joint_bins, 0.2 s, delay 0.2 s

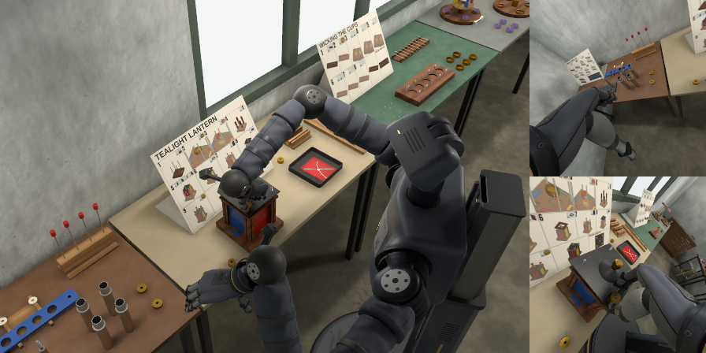R joints 116 5 -119 83 111 -106 166, 510 -82 190, 1 -1 -100, -17 -99 1, 17, tips 14 29 124, 24 60 125, 6 62 124, -10 43 56, -22 42 51. L joints 67 63 -18 119 76 -113 38, 443 344 348, 0 0 -100, -100 0 0, 96, tips 15 12 123, 21 -106 124, 4 -106 125, -13 -107 122, -28 -104 102. Torso joints 606. Base. Camera 205 870 1287, 18 -69 -70, -97 -26 0

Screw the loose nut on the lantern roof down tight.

130 132 130 140 116 134 111 55 127 123 129 128 131 128 128 131 128 128 128 128 128 128 128 128 128 128 128 128 128 128 255 128 128 128 128 128 128 128 128 128 128 128 128 128 128 128 128 128 128 128
